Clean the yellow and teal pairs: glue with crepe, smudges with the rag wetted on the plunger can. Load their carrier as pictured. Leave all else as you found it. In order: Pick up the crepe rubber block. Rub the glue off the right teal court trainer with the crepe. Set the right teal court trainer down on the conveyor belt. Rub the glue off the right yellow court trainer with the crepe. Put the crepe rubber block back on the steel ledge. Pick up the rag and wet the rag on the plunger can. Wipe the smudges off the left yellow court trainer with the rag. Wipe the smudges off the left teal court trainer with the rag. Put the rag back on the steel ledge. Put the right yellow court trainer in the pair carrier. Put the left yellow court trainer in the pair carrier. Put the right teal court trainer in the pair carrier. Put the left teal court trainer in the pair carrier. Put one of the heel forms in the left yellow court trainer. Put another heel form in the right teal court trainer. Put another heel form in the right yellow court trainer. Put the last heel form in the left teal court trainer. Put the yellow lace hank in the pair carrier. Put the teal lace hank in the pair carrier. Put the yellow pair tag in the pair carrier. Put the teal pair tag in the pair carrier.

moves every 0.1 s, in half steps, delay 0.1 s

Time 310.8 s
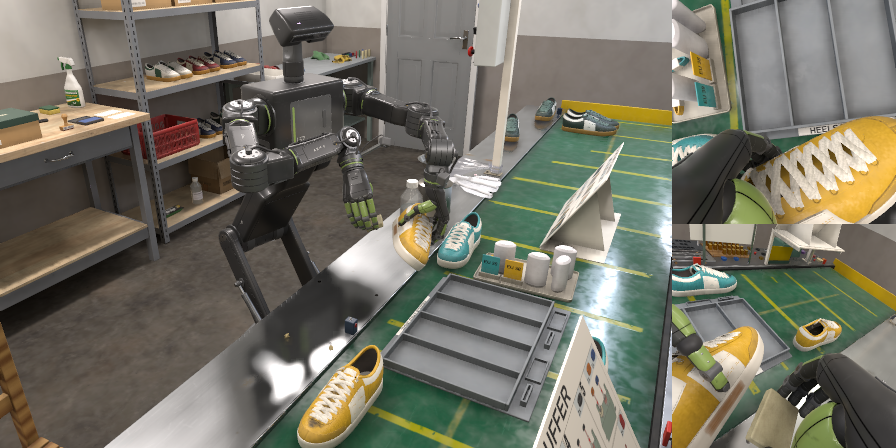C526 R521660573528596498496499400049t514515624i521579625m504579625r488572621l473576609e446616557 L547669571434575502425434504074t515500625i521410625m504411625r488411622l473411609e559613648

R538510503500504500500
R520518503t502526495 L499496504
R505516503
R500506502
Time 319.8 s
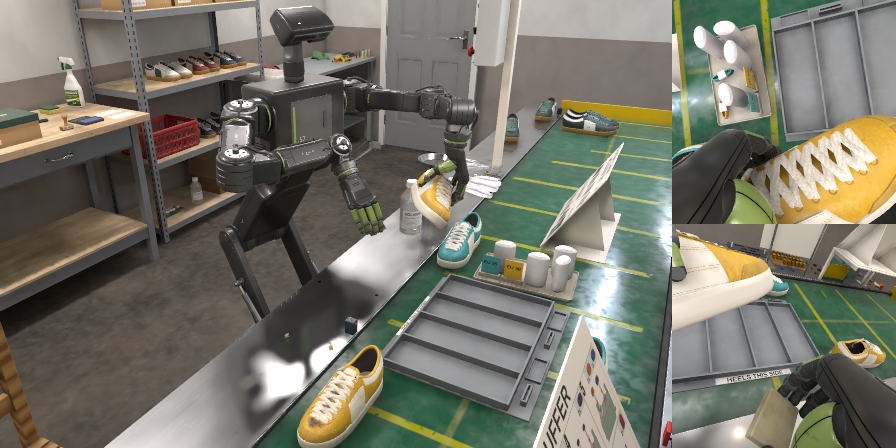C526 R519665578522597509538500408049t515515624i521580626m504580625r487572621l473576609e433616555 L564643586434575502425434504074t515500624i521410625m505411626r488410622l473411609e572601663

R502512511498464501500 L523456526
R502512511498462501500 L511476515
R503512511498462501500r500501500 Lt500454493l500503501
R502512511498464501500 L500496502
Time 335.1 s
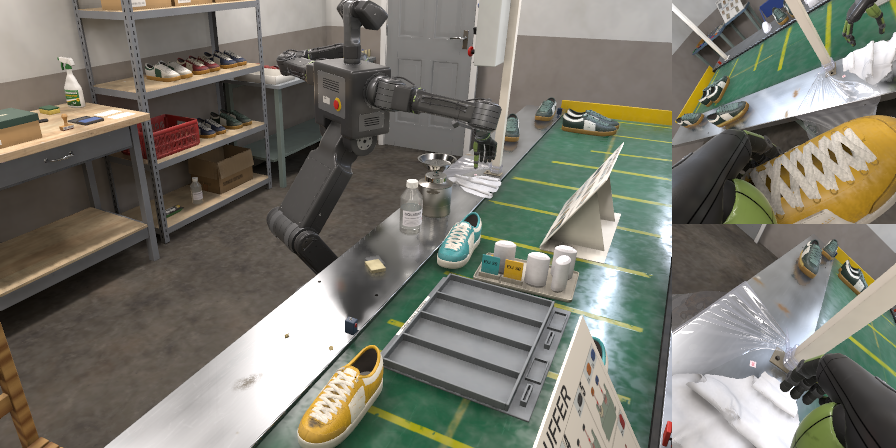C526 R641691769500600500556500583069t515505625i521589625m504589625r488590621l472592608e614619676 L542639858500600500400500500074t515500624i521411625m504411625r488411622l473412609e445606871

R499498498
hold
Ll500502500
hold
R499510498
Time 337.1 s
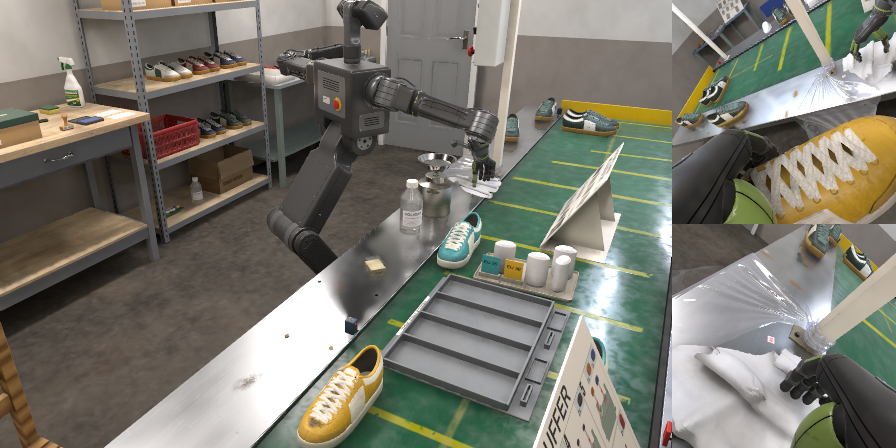C526 R641710769499600500556500583069t515505625i521589625m504589625r488590621l472592608e614628681 L542639858500600500400500500074t515500624i521411625m504411625r488411622l473412609e445606871

R499504498
R500504500
R498504500
R499504498
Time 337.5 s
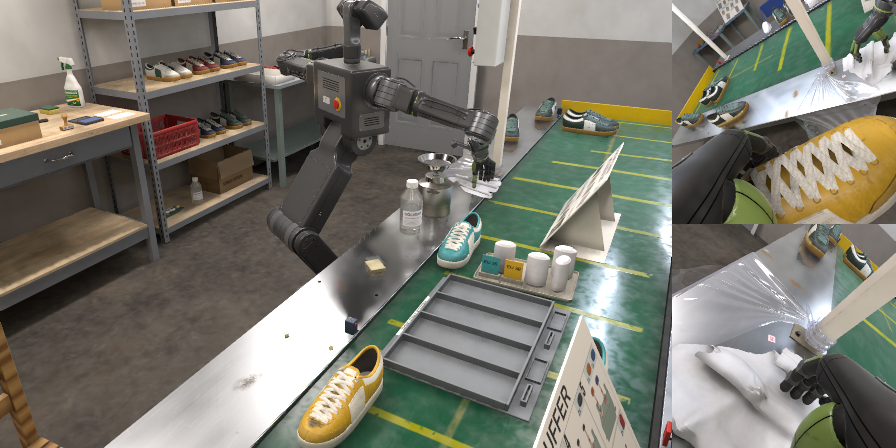C526 R641711769499600500556500583070t515504625i521589625m504589625r488590621l472592608e614628681 L542639858500600500400500500074t515500624i521411625m504411625r488411622l473412609e445606871

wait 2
Rt500504500i500494500m500495500r500495500l500495501
hold
Rt500504500i500494500m500495500r500495500l500495500
Rt500504500i500495500m500495500r500495500l500496500
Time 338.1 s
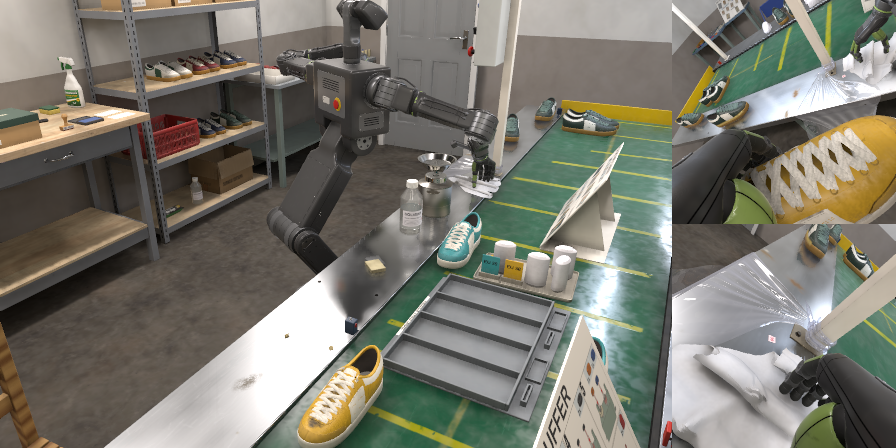C526 R641711769499600500556500583064t515505624i521584625m504585625r488586621l472587609e614628681 L542639858500600500400500500074t515500624i521411625m504411625r488411622l473412609e445606871

R499502498t500505500i500495500m500495500r500495500l500496500
Ri500495500m500495500r500495500l500495500
Rt500505500i500495500m500495500r500495500l500496500
Rt500505500i500495500m500495500r500495500l500496500
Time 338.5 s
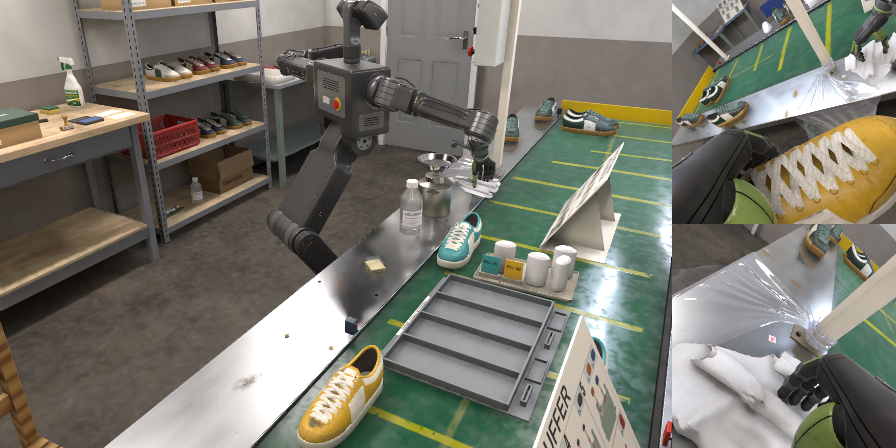C526 R641711769499600500556500583055t515508624i521578625m504579625r488580621l472581609e614628681 L542639858500600500400500500074t515500624i521411625m504411625r488411622l473412609e445606871

Rt500505500i500495500m500495500r500495500l500495500
Rt501505500i500496500m500495500r500495500
Rt501506500i500496500m500496500r500495500l500495500
Ri500496500m500496500r500495500l500495500
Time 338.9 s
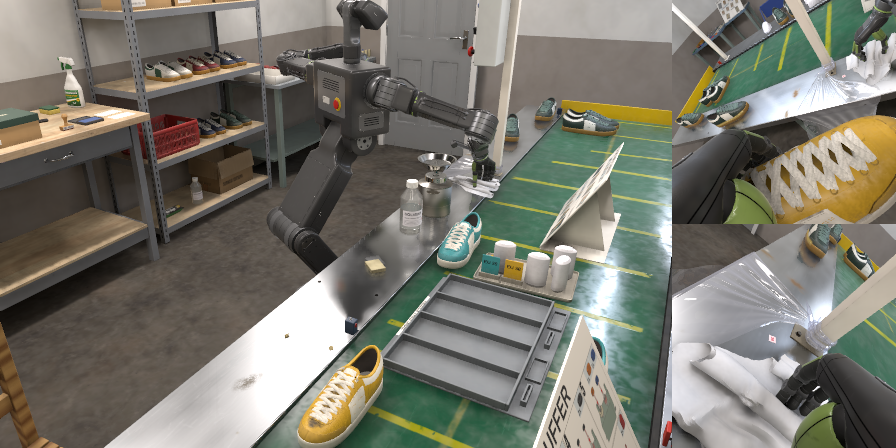C526 R641711769499600500556500583045t515512624i521572625m504573625r488573621l472575609e614628681 L542639858500600500400500500074t515500624i521411625m504411625r488411622l473412609e445606871

Rt500506500i500496500m500496500r500495500l500495500
Rt500506500i500496500m500496500r500495500l500495500
Rt500506500i500496500m500496500r500495500l500495500
Rt500506500i500496500m500496500r500495500l500495500
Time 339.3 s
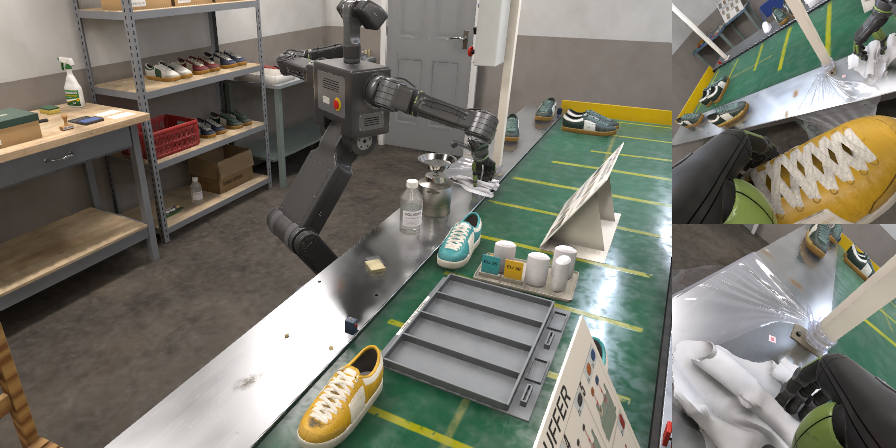C526 R641711769499600500556500583034t515518624i521567625m504568625r488567622l472569609e614628681 L542639858500600500400500500074t515500624i521411625m504411625r488411622l473412609e445606871

Rt500506500i500496500m500496500r500495500l500495500
Rt500506500i500496500m500496500r500495500l500494500
Rt500506500i500495500m500496500r500495500l500494500
Rt500506500i500495500m500496500r500495500l500494500
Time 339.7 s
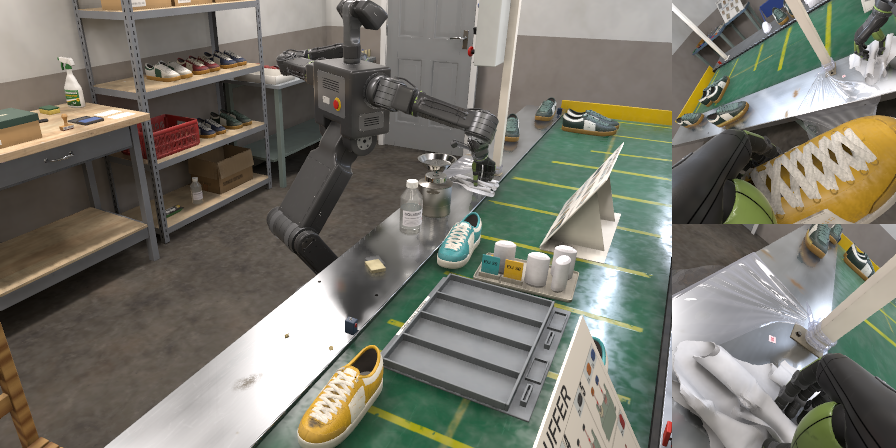C526 R641711769499600500556500583024t515524624i521562625m504563625r488560622l472562609e614628681 L542639858500600500400500500074t515500624i521411625m504411625r488411622l473412609e445606871

Rt500506500i500495500m500496500r500495500l501494500
Rt500506500i500495500m500496500r500495500l501494500
Rt500506500i500495500m500496500r500495500l500494500
R499502496t500506500i500494500m500496500r500495500l500494500
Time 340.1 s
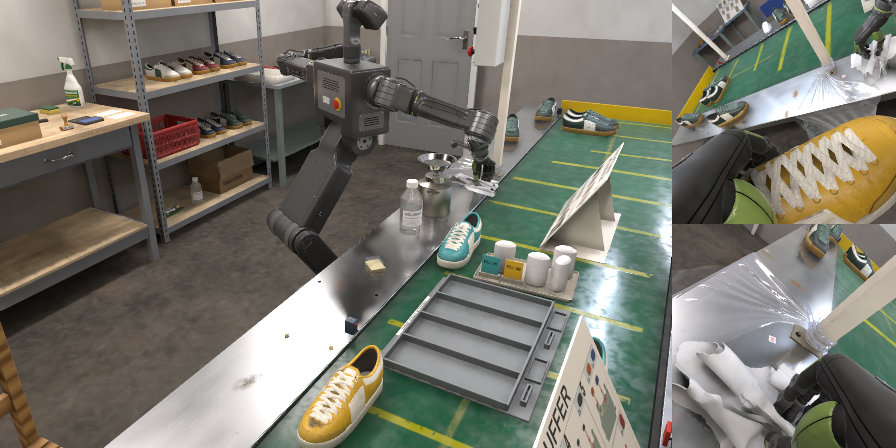C526 R641711769499600500556500583011t515530624i521556626m504558625r488554622l473554610e614628681 L542639858500600500400500500074t515500624i521411625m504411625r488411622l473412609e445606871

Rt500506500i500494500m500496500r500495500
Rt500506500i500494499m500495500r500495500
Rt500506500i500494498m500495500
Rm500495500 Lt501454493r500506500l499502501
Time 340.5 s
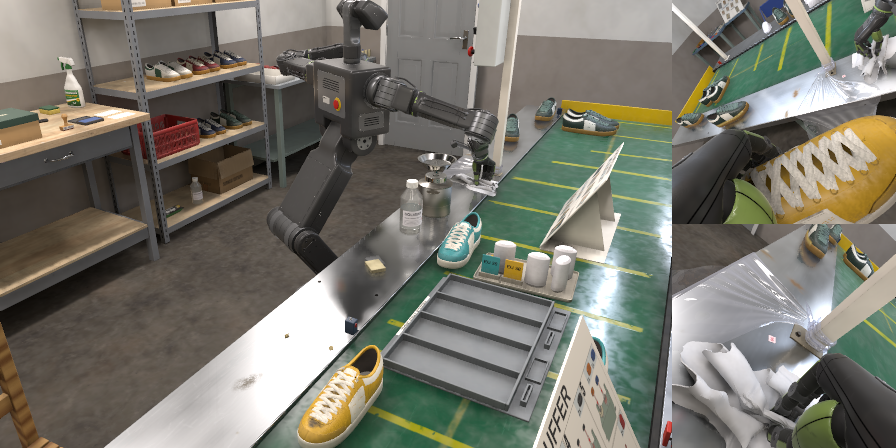C526 R641711769499600500556500583002t514535625i521551626m504553625r488548622l472549610e614628681 L542639858500600500400500500074t515500624i521411625m504411625r488411622l473412609e445606871

Rt501502499m500495500
Rt501513496i499493497m500497498
Rt503529488i498485494m501494496 Ll500501500
R499502498t506543478i497478489m501490494
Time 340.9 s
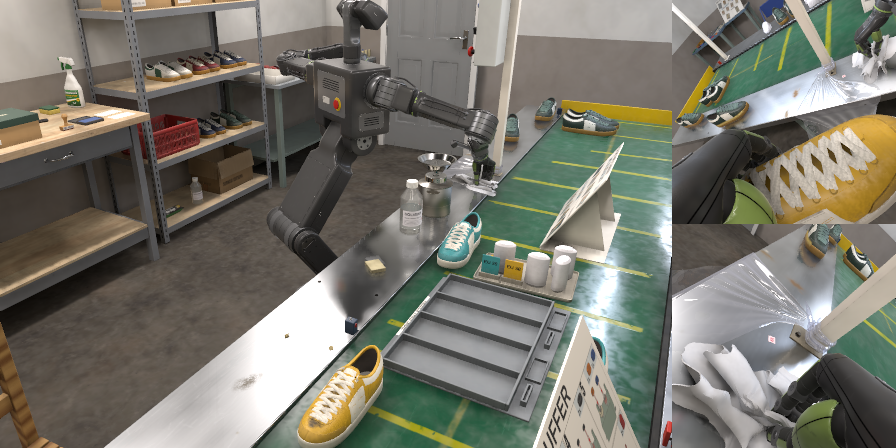C526 R641711769499600500556500583000t514537625i520551626m504551625r488547622l472549609e614628681 L542639858500600500400500500074t515500624i521411625m504411625r488411622l472412610e445606871

Rt507545474i498474487m501488493
hold
hold
hold
Rt507544474i497474486m501487493
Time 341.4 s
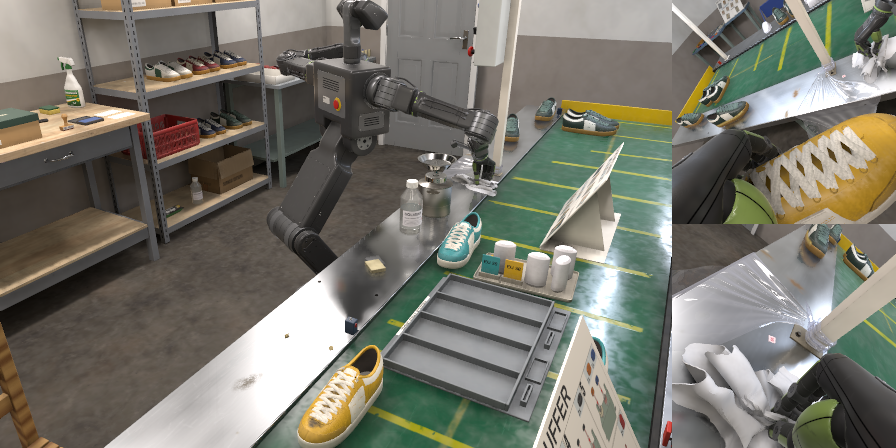C526 R641711769499600500556500583000t514538625i521551626m504551625r488547622l472549609e614628681 L542639858500600500400500500074t516500624i521411625m504412625r488412622l473412610e445606871

R499502496
Lt499453493l500499500
hold
R499502498
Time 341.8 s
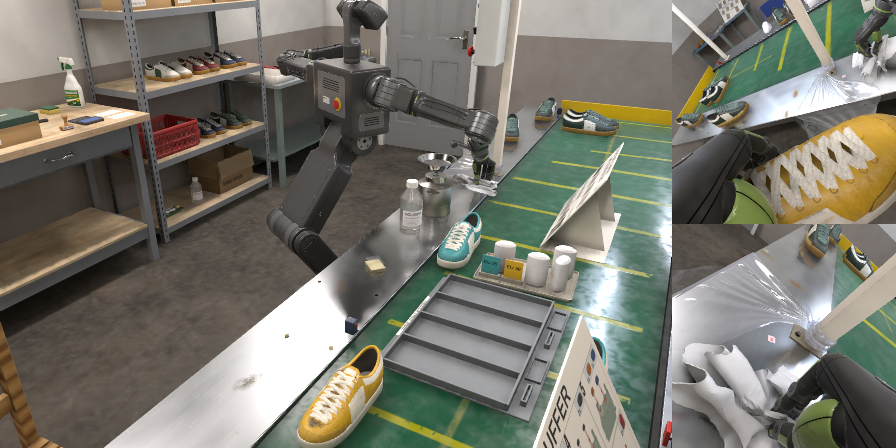C526 R641711769499600501556500583000t515539625i521551626m506551626r488547622l472549609e614628681 L542639858500600500400500500074t516500624i521411625m504412625r488411622l473411609e445606871

hold
hold
hold
R499472498
R499442498 Lt499454493l501502500
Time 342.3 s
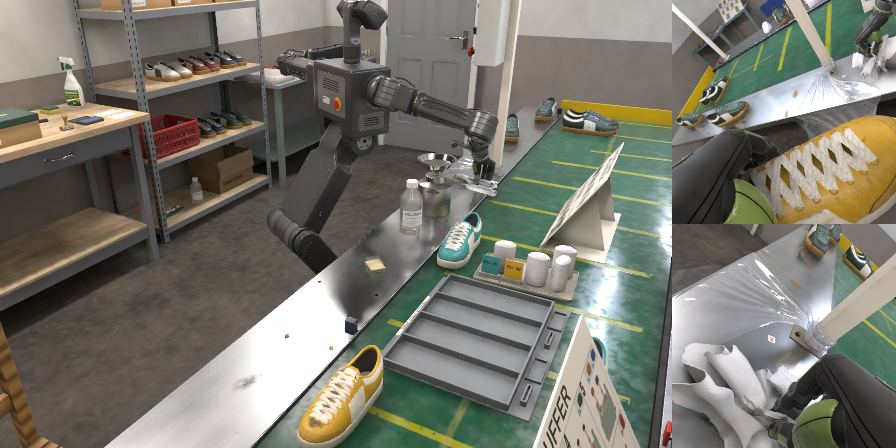C526 R641709769499600500556500583000t515539625i521551626m506551626r488547622l472549609e614627680 L542639858500600500400500500074t515500624i521411625m504412625r488411622l473411609e445606871

R500410500
R499394498
R499384498
R498386500e500446484
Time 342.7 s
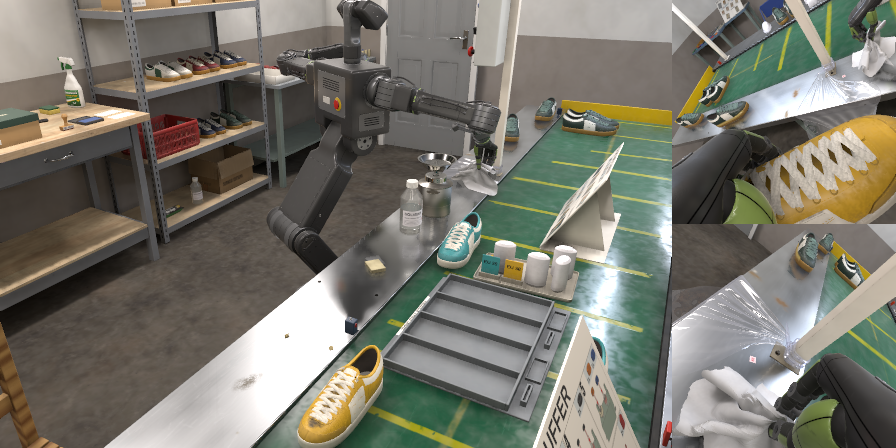C526 R641688769500600501556500583000t515539625i521551626m506551626r488547622l472549609e614618676 L542639858500600500400500500074t515500624i521411625m504412625r488411622l473412609e445606871

R498386500e500444490
R499386498e497452487
R497384497
R495384497
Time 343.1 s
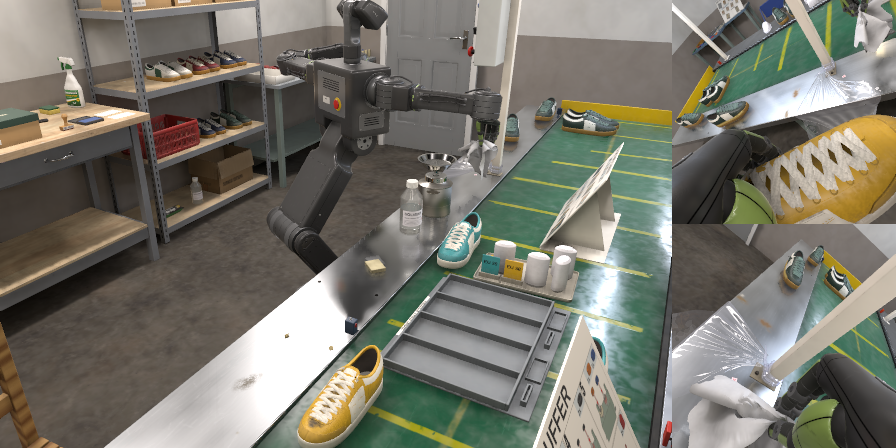C526 R641663769499600501556500583000t515539625i521551626m506551626r488547622l472549609e613607673 L542639858500600500400500500074t515500624i521411625m504412625r488411622l473412609e445606871

R488386491498502500500
R481390485498506500500
R469396474500512500500
R457400465500516500500e482460479
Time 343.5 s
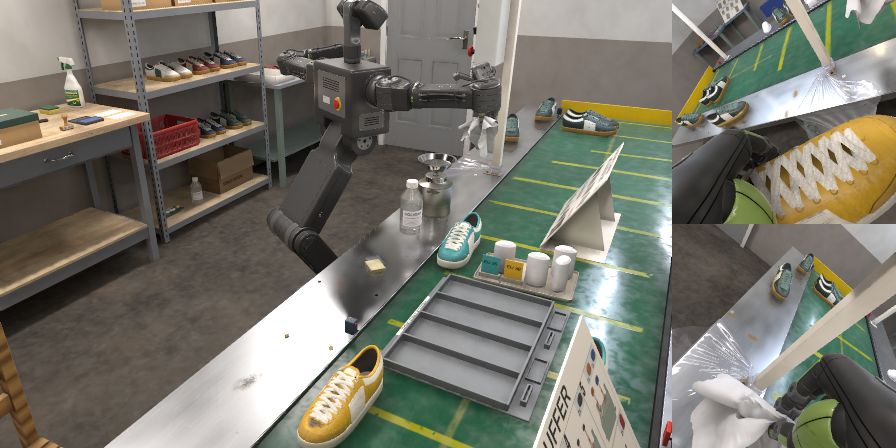C526 R637640766500600500560500580000t515539625i521551626m506551626r488547622l472549609e611600670 L542639858500600500400500500074t515500624i521411625m504412625r488411622l473412609e445606871

R452406460498518500500e480458479
R452410462498518501500
R459426467500516502500
R469446476500512500500
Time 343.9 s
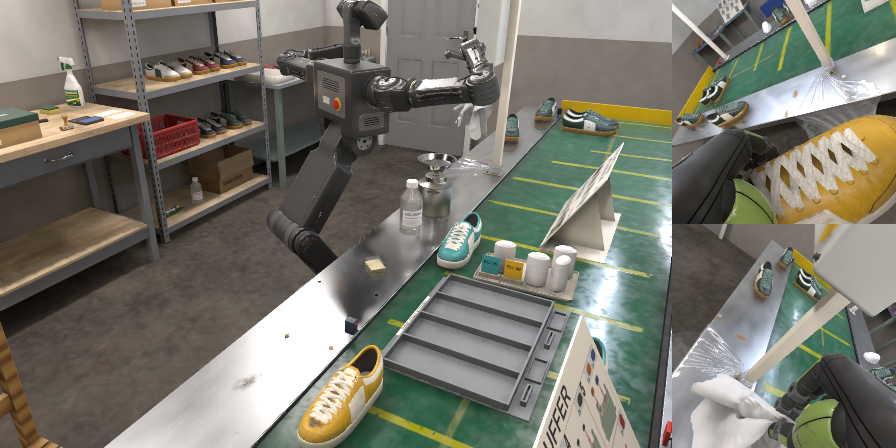C526 R627621758500600500570500571000t514539625i521551626m506551626r488547622l472549609e607593666 L542639858500600500400500500074t515500624i521411625m504412625r488411622l473412609e445606871

R485472486
R495490495 Lt499453493l499500500
hold
hold
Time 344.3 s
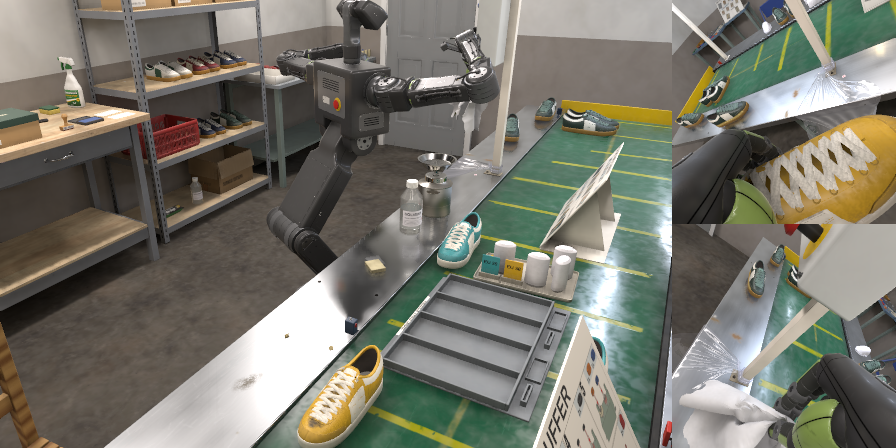C526 R625618757500600500572500569000t514539625i521551626m506551626r488547622l472549609e607591665 L542639858500600500400500500074t515500624i521411625m504412625r488411622l473412609e445606871

hold
R499498498
hold
hold
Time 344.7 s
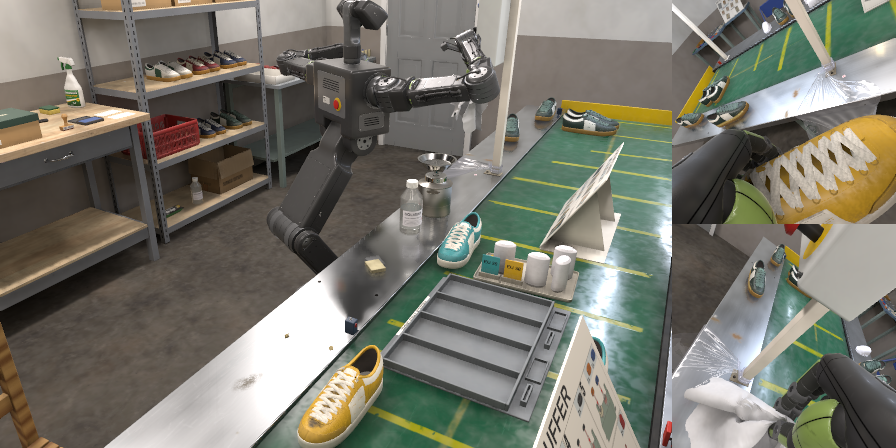C526 R625618757500600500572500569000t514539625i521551626m506551626r488547622l472549609e607591666 L542639858500600500400500500074t515500624i521411625m504412625r488411622l473412609e445606871

hold
hold
hold
hold
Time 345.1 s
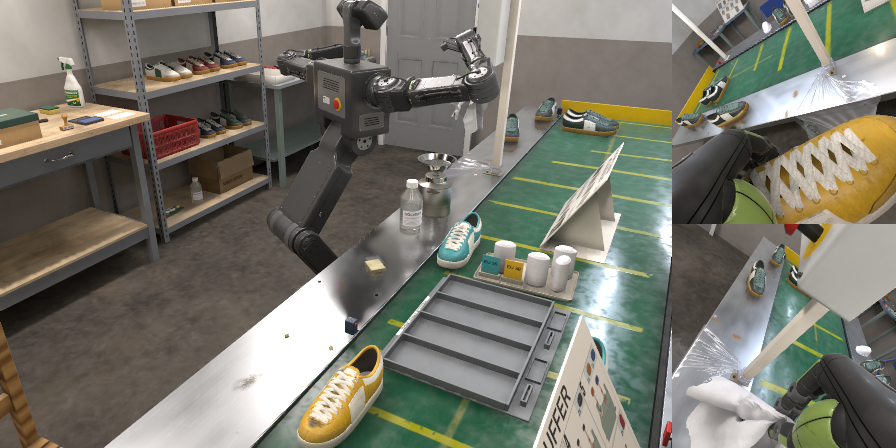C526 R625618757500600500572500569000t514539625i521551626m506551626r488547622l472549609e607591666 L542639858500600500400500500074t515500624i521411625m504412625r488411622l473412609e445606871

hold
hold
hold
hold
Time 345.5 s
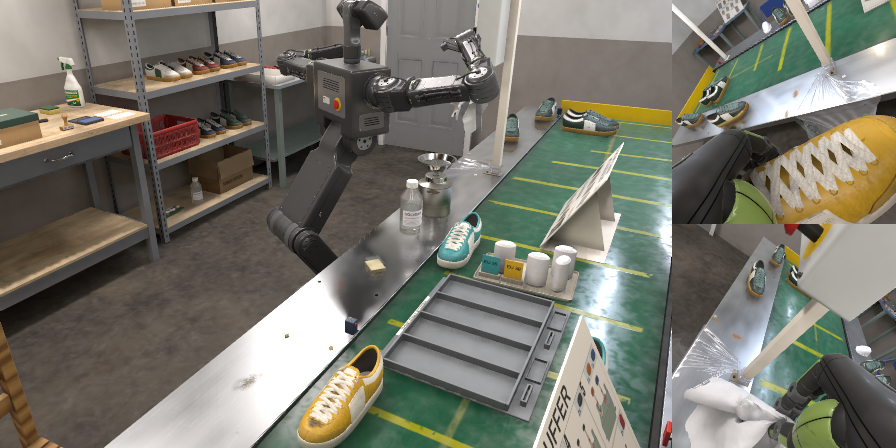C526 R625618757500600500572500569000t514539625i521551626m506551626r488547622l472549609e607591666 L542639858500600500400500500074t515500624i521411625m504412625r488411622l473412609e445606871

hold
hold
R499496498
R499494496500502502500
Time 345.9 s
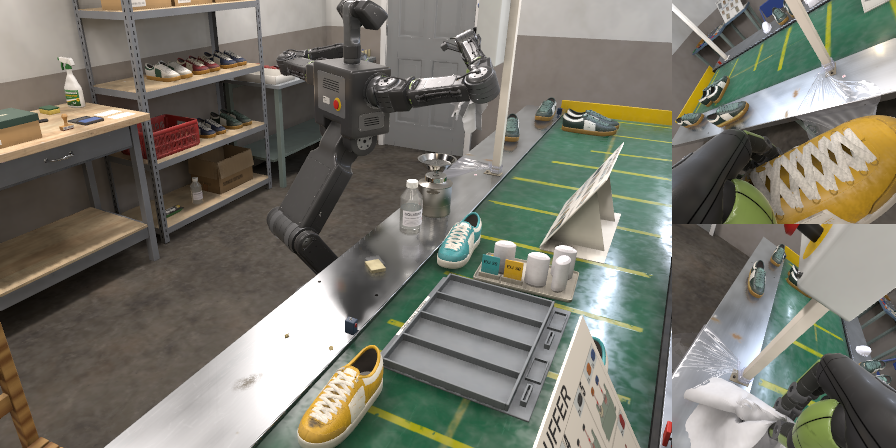C526 R625617757500600500572500569000t514539625i521551626m506551626r488547622l472549609e607591666 L542639858500600500400500500074t515500624i521411625m504412625r488411622l473411609e445606871

Lm500512499l501500500
hold
hold
hold
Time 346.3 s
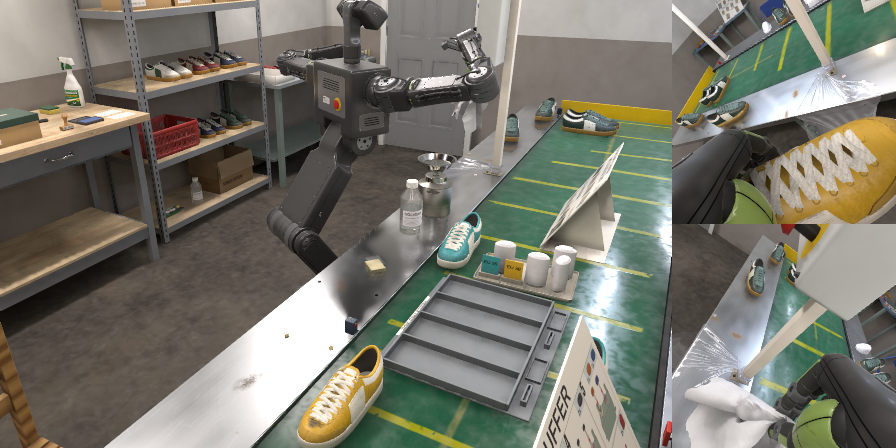C526 R625617756499600499573501569000t514539625i521551626m506551626r488547622l472549609e607591666 L542639858500600500400500500074t514500624i521411625m504411626r488411622l473410609e445606871

B494500494
B482500481
B467499465
B455500452
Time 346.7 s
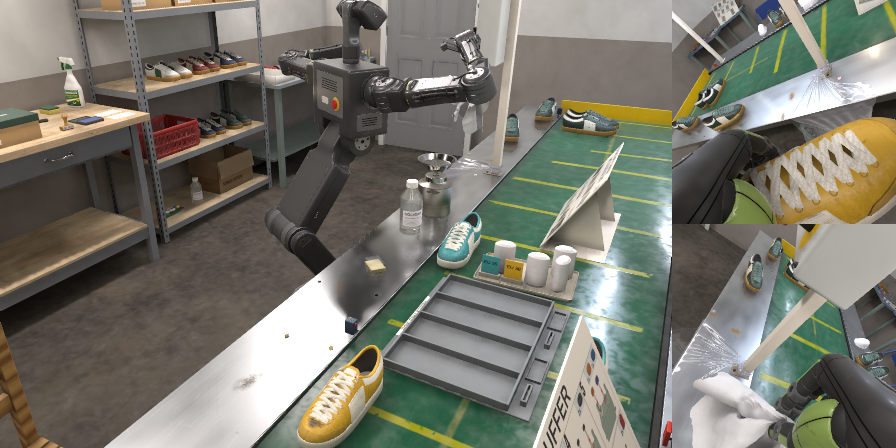C526 R621618748499600499576502565000t514539625i521551626m506551626r488547622l472549609e596591657 L543640853499600500400499506074t514500624i521411625m504411626r488411622l473410609e444606870

Lt502454493l499502501 B446500444
R493496494502500499500 B444500441
B446500443
B453501450
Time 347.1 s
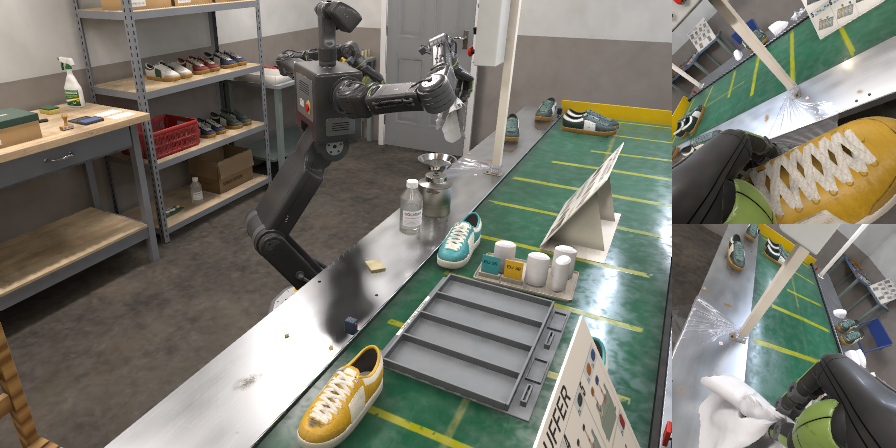C526 R595616715500600501586500551000t514539625i521551626m506551626r488547622l472549609e557591632 L536638833500600501403500523074t514500624i521411625m504411626r488411622l473411609e445606868

B464500461
B478500476
hold
hold
